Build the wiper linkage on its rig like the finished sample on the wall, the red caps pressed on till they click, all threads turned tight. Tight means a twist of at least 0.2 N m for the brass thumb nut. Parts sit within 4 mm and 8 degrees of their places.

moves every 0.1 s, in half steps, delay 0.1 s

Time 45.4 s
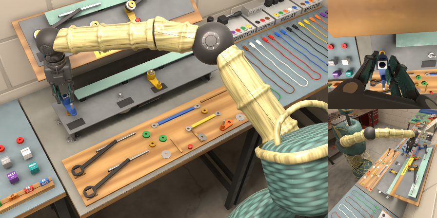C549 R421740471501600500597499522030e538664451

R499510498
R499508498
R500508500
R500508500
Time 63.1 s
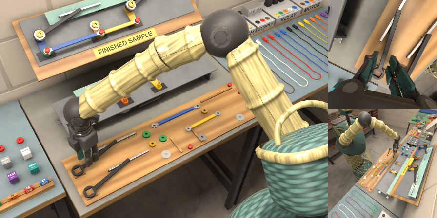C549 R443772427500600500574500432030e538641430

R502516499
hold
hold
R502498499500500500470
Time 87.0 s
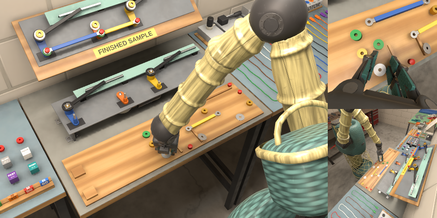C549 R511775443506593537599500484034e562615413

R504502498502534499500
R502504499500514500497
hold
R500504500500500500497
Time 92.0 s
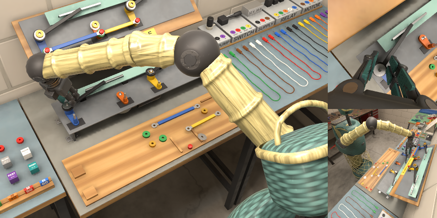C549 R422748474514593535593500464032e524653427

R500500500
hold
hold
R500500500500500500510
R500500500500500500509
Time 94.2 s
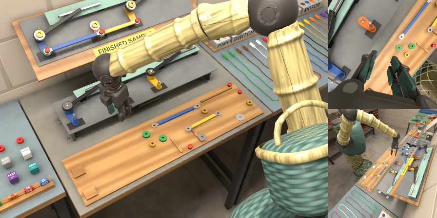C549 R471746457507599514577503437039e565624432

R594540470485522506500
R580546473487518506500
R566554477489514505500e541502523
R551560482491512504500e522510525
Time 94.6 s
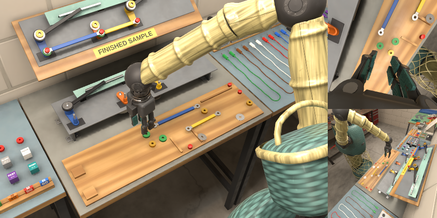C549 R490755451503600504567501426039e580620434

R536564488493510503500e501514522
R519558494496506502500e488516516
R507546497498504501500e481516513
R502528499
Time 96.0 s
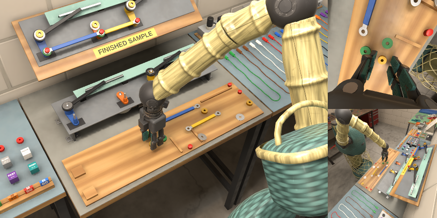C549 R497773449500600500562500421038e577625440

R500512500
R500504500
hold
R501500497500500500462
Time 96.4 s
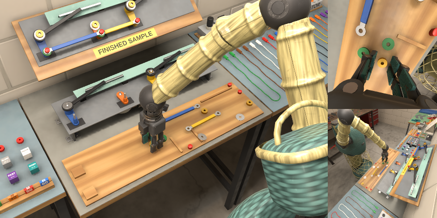C549 R497776449500600500562500421039e575626440

hold
hold
hold
hold
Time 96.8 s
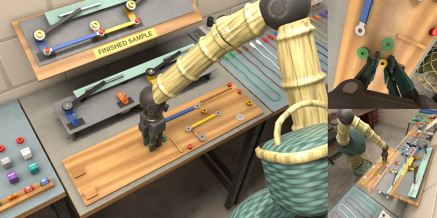C549 R497776448500600500562500421021e575626440

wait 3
R498476501e521494502
R498452501500496500500e537486499
R493432503500482500500e547486503
R482424504500468500500e549492511
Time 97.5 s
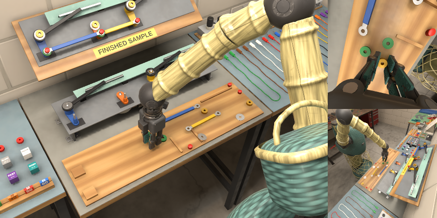C549 R497771449500600500563500422021e578625440

R468426507500458500500e540504522
R457432512500450500500e526514528
R446440515500442500500e508526534
R431446517500434500500e493536538
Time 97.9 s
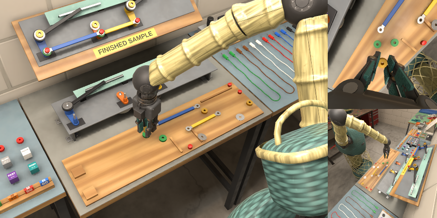C549 R490754451500600500586500449021e587626446

R419456520500426500500e476546544
R412460524500420500500e463554545
R408468525500416500500e452558541
R406476524500414500500e444562536
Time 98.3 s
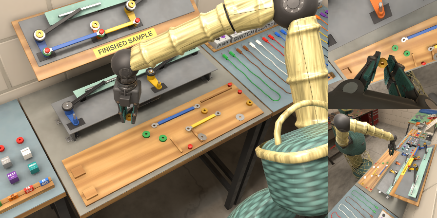C549 R475745455500600500600500495021e583634453

R401484524501412502500e435564531
R399488525501412502500e429564523
R397490528503414501500e421568515
R394494527503416501500e414570508
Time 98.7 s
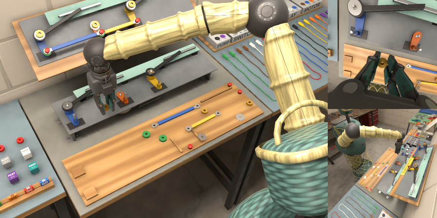C549 R451740462500600499577500563021e565652460

R391500526500422500500e409568497
R393502525501430502500e405566487
R407510522501448502500e416560483
R427518517503464501500e430552481
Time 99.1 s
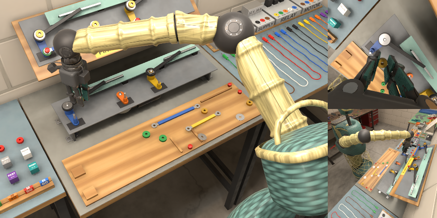C549 R431739468501600499537501593021e550663459

R457522510503480501500
R481522502
R496516500
R499514498
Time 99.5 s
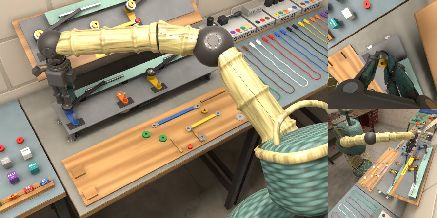C549 R421743470501600500520500598021e540671457

R500510500
hold
R502500499
hold
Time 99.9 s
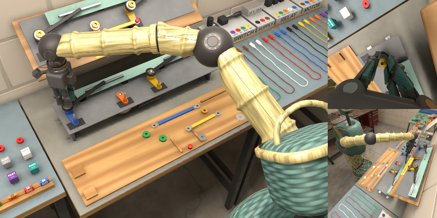C549 R421745470500600500520500598021e540672457

hold
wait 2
R499500498
R497500499
R497502499
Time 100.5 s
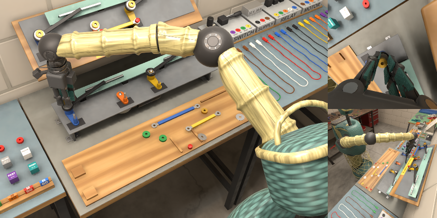C549 R421746470500600500521500598021e539672457

R498504501
R500506500
R500508500
R500508500
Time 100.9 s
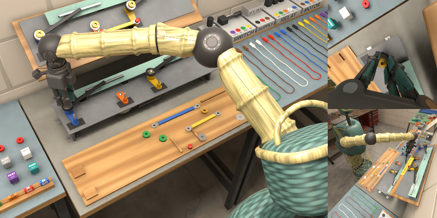C549 R420746470500600500521500598021e539672457

R499508498
R499500498
hold
hold
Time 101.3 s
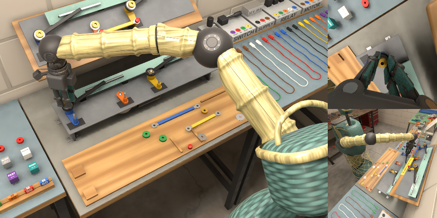C549 R420747470500600500521500598021e539672457

hold
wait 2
R499500498501530502500
R499500498501560502500
R499500498500570500500e497486488
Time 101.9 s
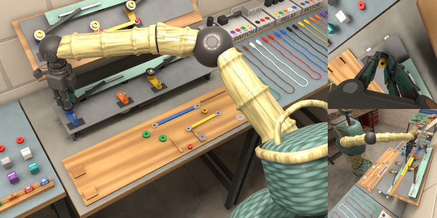C549 R421747470500600500541500591021e539670456

R499500498500570500500
R499498498501570502500
R499498498500566500500
R499498498500540500500e498494495
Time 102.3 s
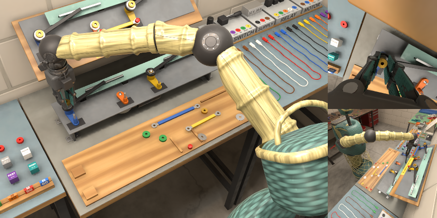C549 R421747470500600500577500563021e538668454

hold
hold
hold
hold
R499498498500500500510
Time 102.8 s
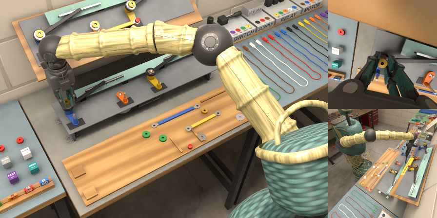C549 R420747470500600500584500554021e538667453

hold
hold
R500500500
hold
R505506502
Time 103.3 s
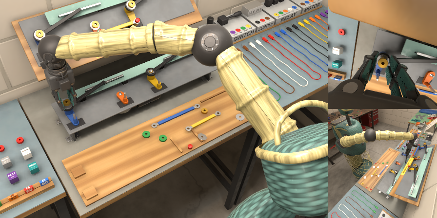C549 R420747470500600500584500554031e538667453

R509510505
R498508516
R485504524
R476502515
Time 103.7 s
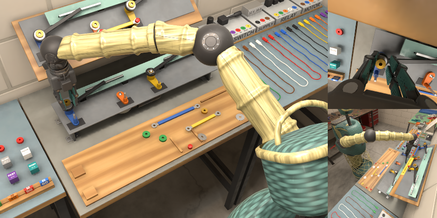C549 R421748472500600500584500554032e538668453

R478502494
R496498476
R512498464
R520498456e526474504
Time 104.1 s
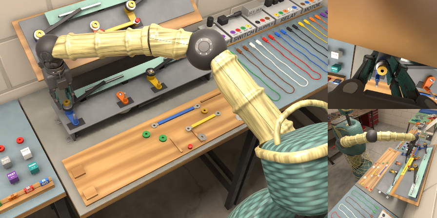C549 R418749473501600500584499554033e535669452

R521498458e525478507
R521498478
R519498498
R504498520
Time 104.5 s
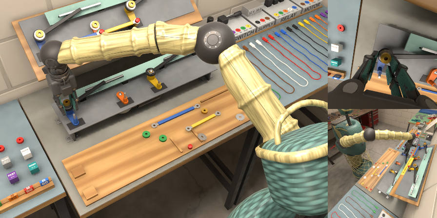C549 R423749466500600501584499554031e540664453

R489498533
R479502538
R476502535
R477500517
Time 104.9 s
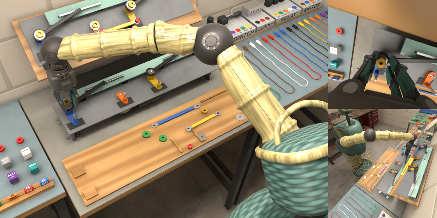C549 R421749472500600500584500554032e538667453

R480500494e483514492
R494500472
R512498464
R520498456
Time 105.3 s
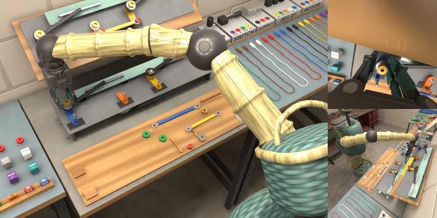C549 R418749473501600500584499554033e535670452

R521498458
R520498476
R519498498
R504498520e508510514
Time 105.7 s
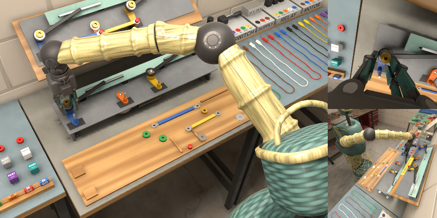C549 R423749466500600501584499554031e539664452

R489500533
R478502538
R475500533
R476498515
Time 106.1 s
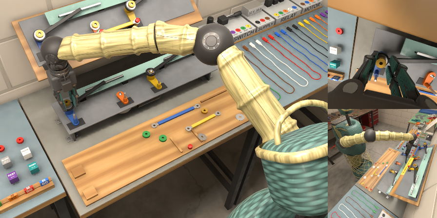C549 R421749472500600500584500554032e538668454

R480500494
R495502474
R512500464
R520500456e526474504
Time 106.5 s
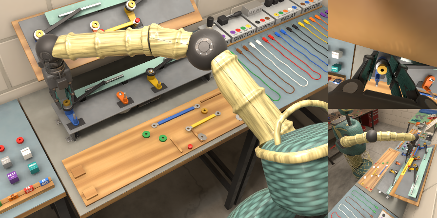C549 R418749473501600500584499554033e535669452

R521498458e526478508
R520498476
R518498496
R505498522
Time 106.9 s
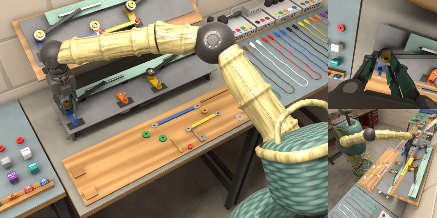C549 R422749466500600501584499554031e539664453

R490500533
R488502523
hold
R503498501
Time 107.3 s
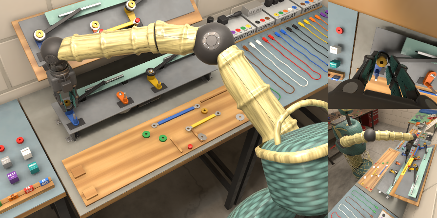C549 R422749470500600500584500554031e539666454

R502498499
hold
hold
R491498515
R482496528
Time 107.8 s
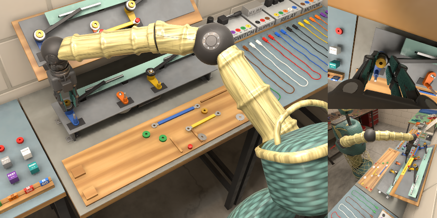C549 R422749471500600500584500554032e539666454

R475498518
R479500496
R497500473e499498498
R512498464
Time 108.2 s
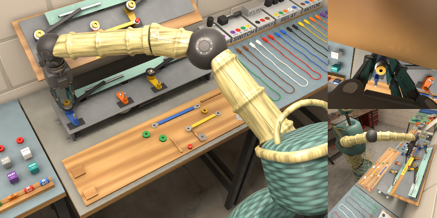C549 R417749474500600500584500554032e534670452

R521498458
R522498460
R523498479
R519498498
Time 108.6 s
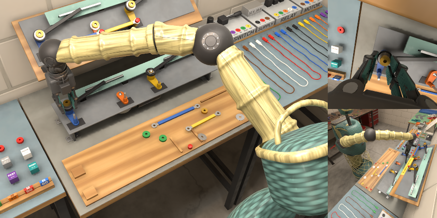C549 R422749467500600501584499554033e539665452

R504500520
R487500534
R478500538e481530502
R476500535
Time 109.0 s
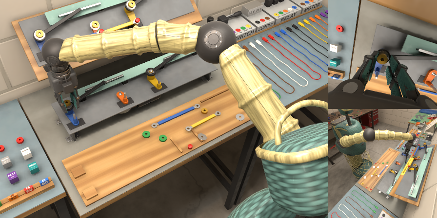C549 R422749469500600500584500554032e539666453

R477500517
R481500495
R495500474
R512498464
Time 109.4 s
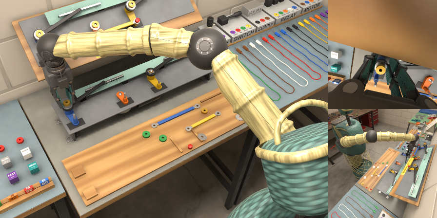C549 R418749474500600500584500554032e534670452

R520498456
R522498460e525478507
R523498479
R519498498
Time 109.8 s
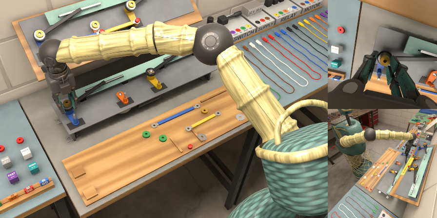C549 R422749466500600501584499554032e540664453

R504498520
R487500534
R478500538
R477500537
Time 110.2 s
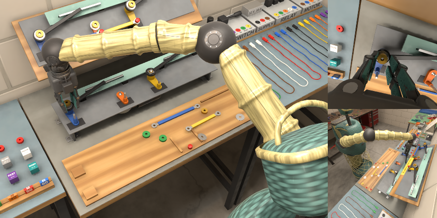C549 R422749469500600500584500554032e539666453

R479500516
R481500495
R495500474e498498496
R511500465
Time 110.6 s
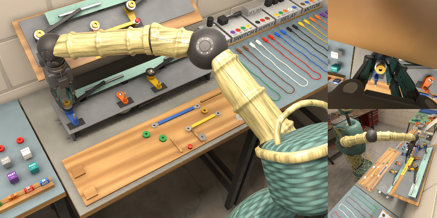C549 R418749474500600500584500554031e534670452

R521500458
R523498457
R523498479
R520498500
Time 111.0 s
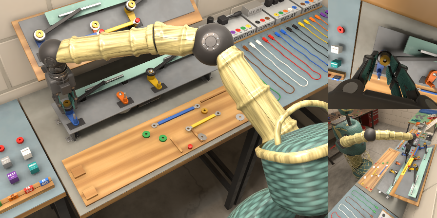C549 R422749467500600501584499554033e539665452

R503498523
R487500534e490524507
R478500538e480530504
R479500536
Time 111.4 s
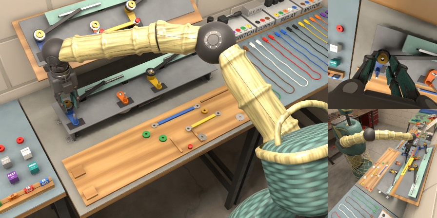C549 R422749469500600500584500554032e539666453

R477498517
R481500495
R495500474
R510498467
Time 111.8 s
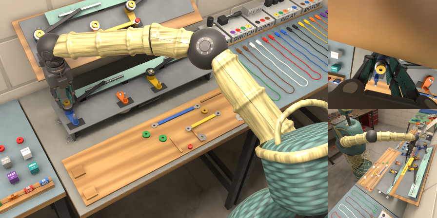C549 R418749473500600500584500554031e534670452

R509498472
hold
R497498493
hold
